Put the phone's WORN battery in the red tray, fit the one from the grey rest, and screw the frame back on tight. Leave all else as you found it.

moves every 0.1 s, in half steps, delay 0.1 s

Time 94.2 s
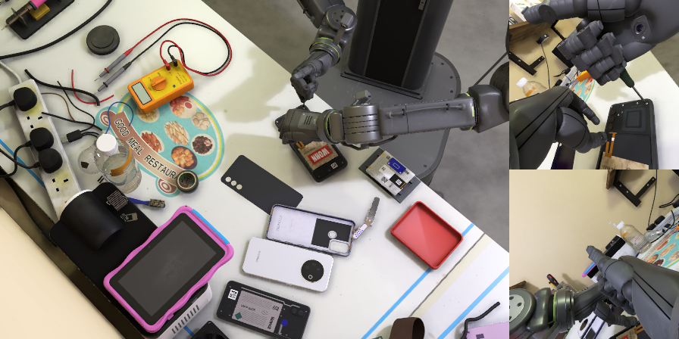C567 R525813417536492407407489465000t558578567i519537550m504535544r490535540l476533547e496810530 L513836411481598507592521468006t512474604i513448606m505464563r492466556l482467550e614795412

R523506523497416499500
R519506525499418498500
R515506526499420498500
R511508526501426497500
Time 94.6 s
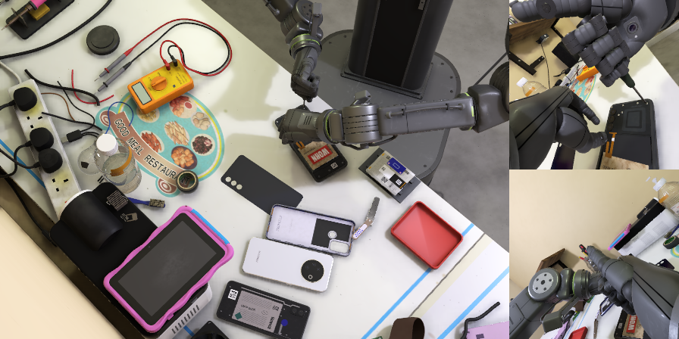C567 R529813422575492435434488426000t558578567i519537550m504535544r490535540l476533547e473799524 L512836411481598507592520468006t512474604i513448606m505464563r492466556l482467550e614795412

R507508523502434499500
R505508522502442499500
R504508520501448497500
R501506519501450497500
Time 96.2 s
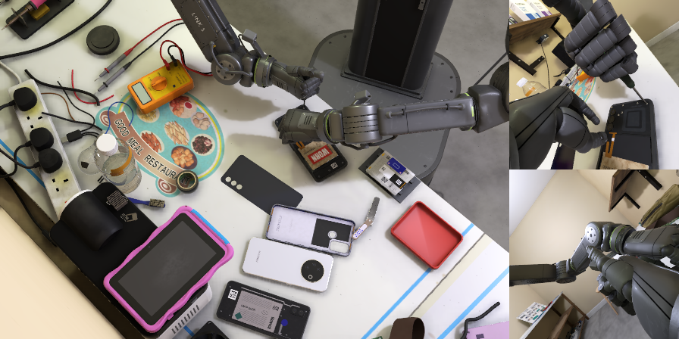C567 R530813435593493535534489407000t558578567i519537550m504535544r490535540l476533547e452777492 L512836411481598507592520468006t512474604i513448606m505464563r492466556l482467550e614795412

R501492502
R501492502502500499500
hold
hold
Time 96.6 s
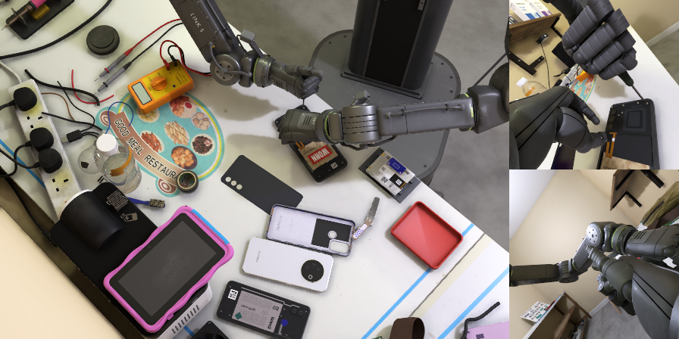C567 R530812435593492535534489407000t558578567i519537550m504535544r490535540l476533547e452776492 L512836411481598507592520468006t512474604i513448606m505464563r492466556l482467550e614795412

hold
R509496485499542498500
R514494470499586498500
R511496463500618500500
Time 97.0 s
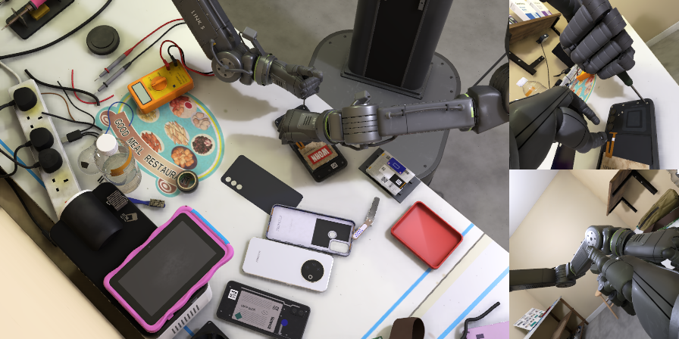C567 R531811432598490515514488402000t558578567i519537550m504535544r490535540l476533547e452778498 L512837411481598507592520468006t512474604i513448606m505464563r492466556l482467550e614795412

R506498463503626501500e560582633
R497502462504628500500
R488504462504628500500
R475506465504630500500e693630614
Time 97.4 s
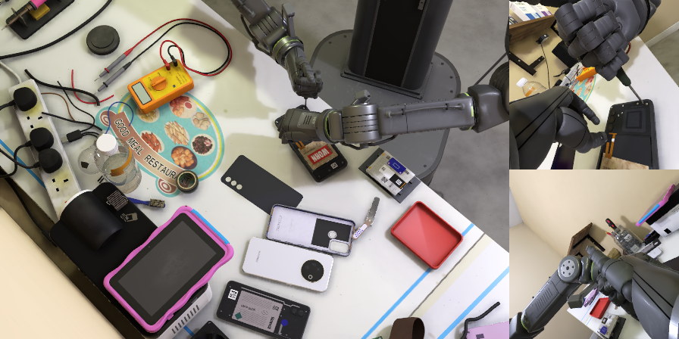C567 R531811422583489446445488418000t558578567i519537550m504535544r490535540l476533547e467795520 L512836411481598507592520468006t512474604i513448606m505464563r492466556l482467550e614795412

R464508472506632500500e719618577
R458508478506634498500e733598534
R458508483506634498500e736578490
R457508490504634498500e728556450
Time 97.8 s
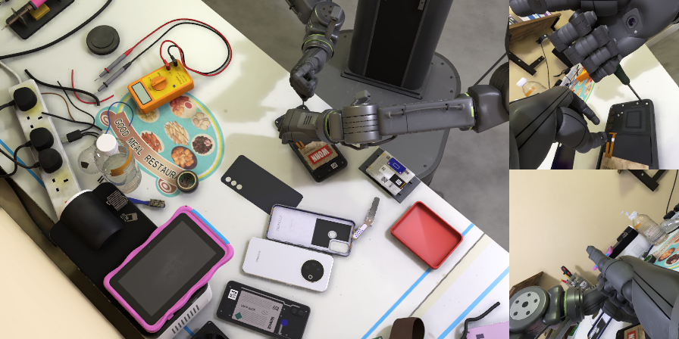C567 R522811416522490403403489479000t558578567i519537550m504535544r490535540l476533547e503813529 L512836411481598507592520468006t512474604i513448606m505464563r492466556l482467550e614795412

R460506497504626498500e710532423
R475504502501590497500e650512433
R488504503501548497500
R497504503
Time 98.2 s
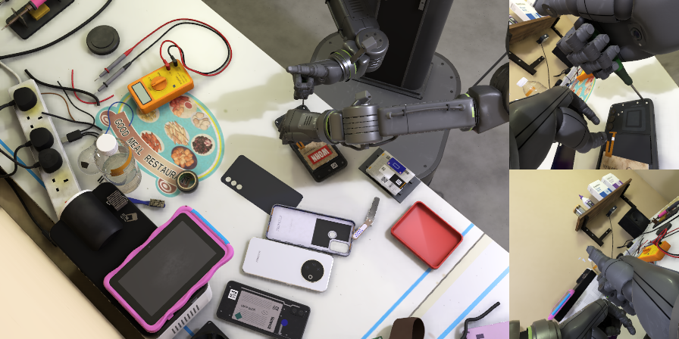C567 R515813416466491406407490535000t558578567i519537550m504535544r490535540l476533547e531817519 L513836411481598507592521468006t512474604i513448606m505464563r492466556l482467550e614795412

R497504503
R499504503
R501504502
hold
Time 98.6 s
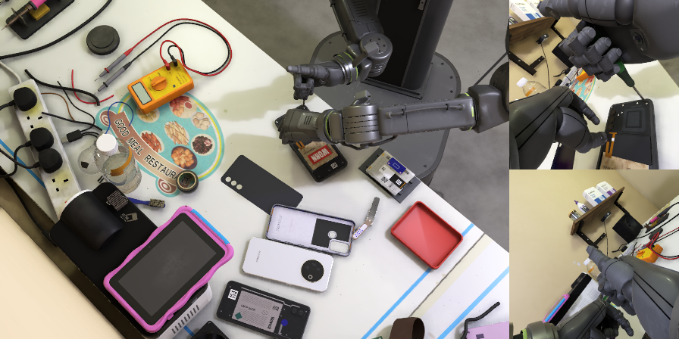C567 R515813416464491407408490537000t558578567i519537550m504535544r490535540l476533547e532816518 L513836411481598507592521468006t512474604i513448606m505464563r492466556l482467550e614795412

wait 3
R499502503
R499504503
R502506504
R503506503498492501500
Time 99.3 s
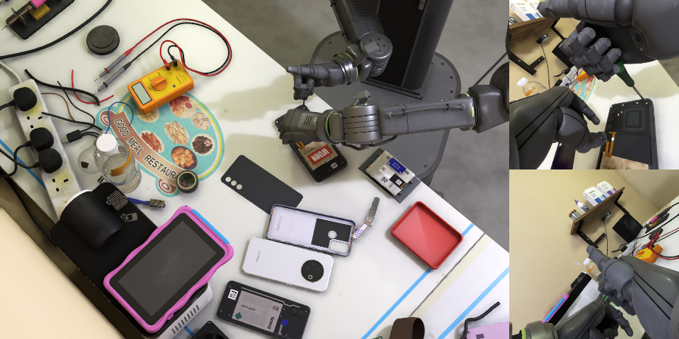C567 R515813416464492407408490537000t558578567i519537550m504535544r490535540l476533547e532816518 L513836411481598507592521468006t512474604i513448606m505464563r492466556l482467550e614795412

R508506503498482501500
R510506502498470501500
R514506503498460501500
R517506504497450499500e418496537
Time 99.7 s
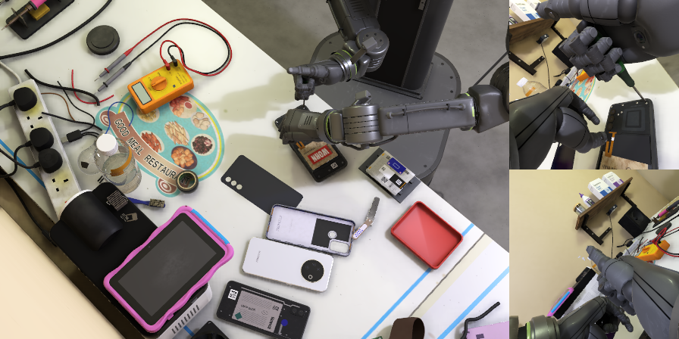C567 R517813416478492403403489523000t558578567i519537550m504535544r490535540l476533547e526816522 L513836411481598507592521468006t512474604i513448606m505464563r492466556l482467550e614795412

R520506507497444499500e395490535
R523506508497434499500
R524506510497428499500
R526506515498422501500
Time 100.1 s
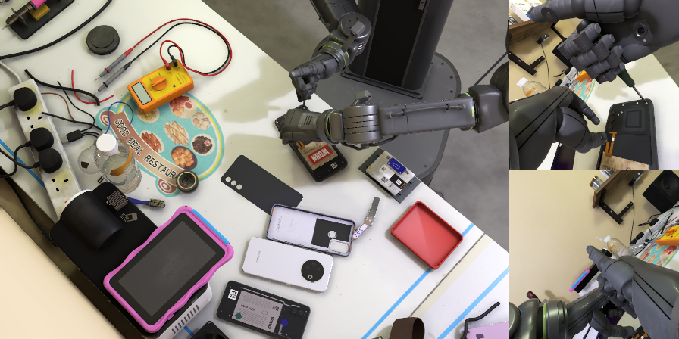C567 R521813416513492401401490487000t558578567i519537550m504535544r490535540l476533547e508814528 L513836411481598507592521468006t512474604i513448606m505464563r492466556l482467550e614795412

R527506517498418501500
R526504520497416499500
R523504523497414499500
R519506525499416498500
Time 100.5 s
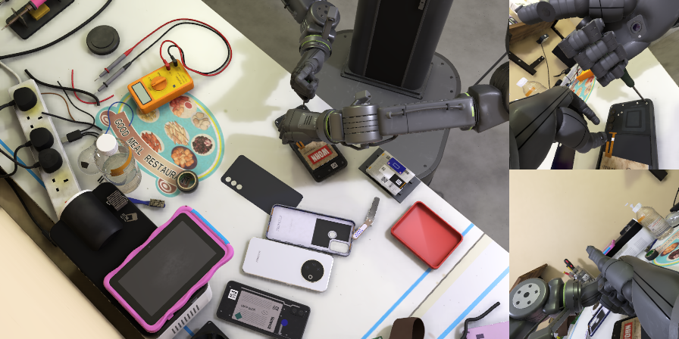C567 R527813419558492419418489443000t558578567i519537550m504535544r490535540l476533547e484805528 L512836411481598507592521468006t512474604i513448606m505464563r492466556l482467550e614795412

R517506525499420498500
R513506525500428500500
R509506522500434500500
R507506521501442497500
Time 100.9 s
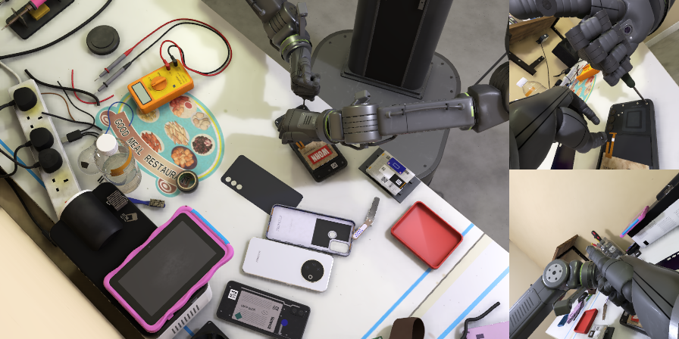C567 R531813424587492451450488414000t558578567i519537550m504535544r490535540l476533547e464793519 L512836411481598507592520468006t512474604i513448606m505464563r492466556l482467550e614795412

R504506520501448497500
R501506519501450497500
R501506517501452497500
R499506518501452497500
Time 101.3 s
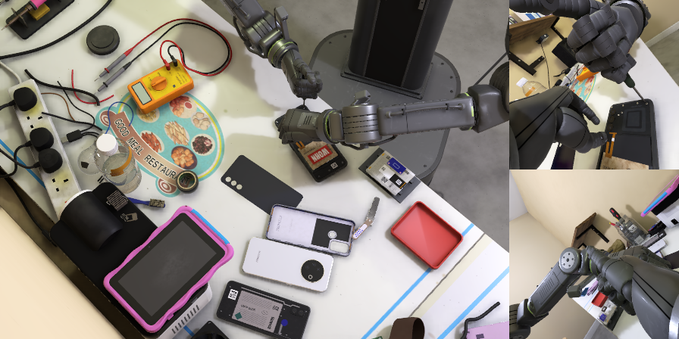C567 R532813428597492478477489403000t558578567i519537550m504535544r490535540l476533547e456784509 L512836411481598507592520468006t512474604i513448606m505464563r492466556l482467550e614795412

R499506518501452497500
R497506519499450498500
R497506519499452498500
R494506518502452499500
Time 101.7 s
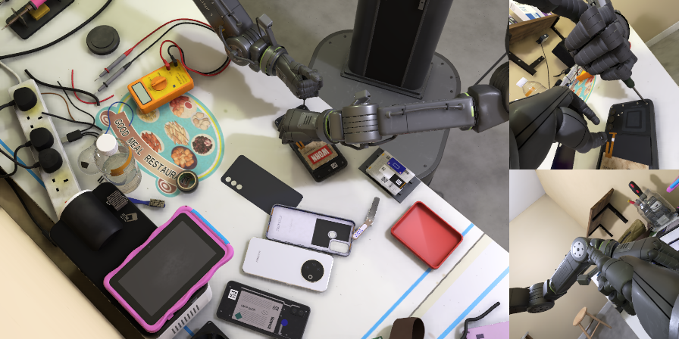C567 R531813431600492506505489401000t558578567i519537550m504535544r490535540l476533547e453779501 L512836411481598507592520468006t512474604i513448606m505464563r492466556l482467550e614795412

R494506518502452499500
R494506516502456499500
R495506513502464499500
R497502508501476497500
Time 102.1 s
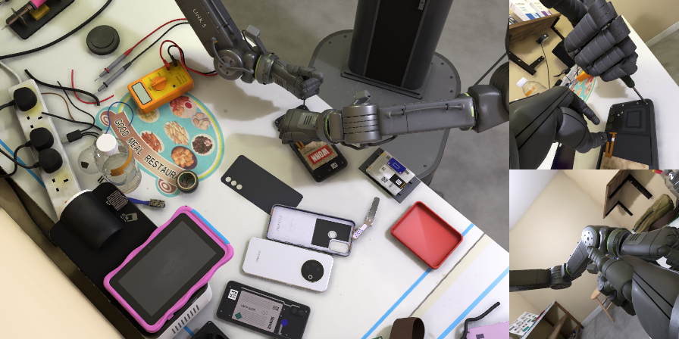C567 R530813435595493530529489405000t558578567i519537550m504535544r490535540l476533547e452777493 L512836411481598507592520468006t512474604i513448606m505464563r492466556l482467550e614795412

R500498504
R502494504
R501492502
R501492502
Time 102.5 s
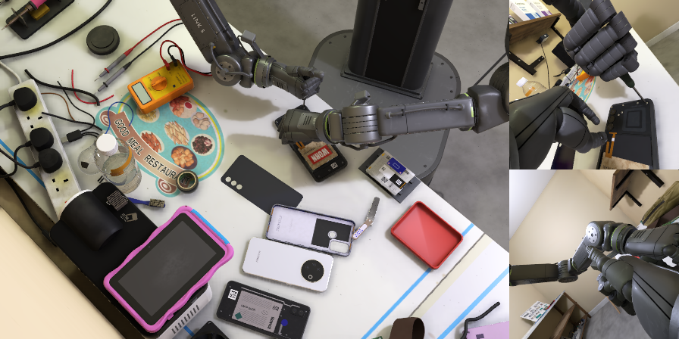C567 R530813435593492535534489407000t558578567i519537550m504535544r490535540l476533547e452777492 L512837411481598507592520468006t512474604i513448606m505464563r492466556l482467550e614795412

hold
hold
hold
hold
R509496485500544500500
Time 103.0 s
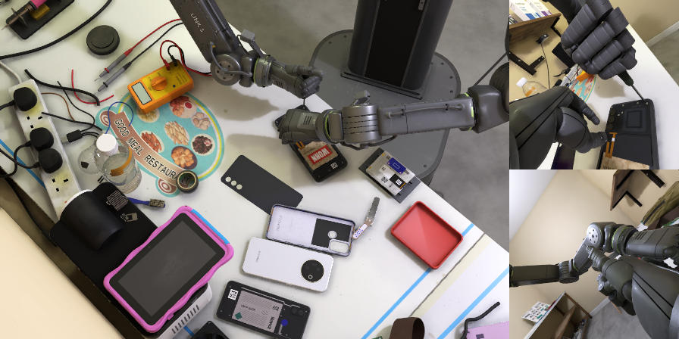C567 R530812435593491535534489407000t558578567i519537550m504535544r490535540l476533547e452776492 L512836411481598507592520468006t512474604i513448606m505464563r492466556l482467550e614795412

R514494470499586498500
R511494463500618500500
R504498464503626501500e558582634
R495502463504628500500
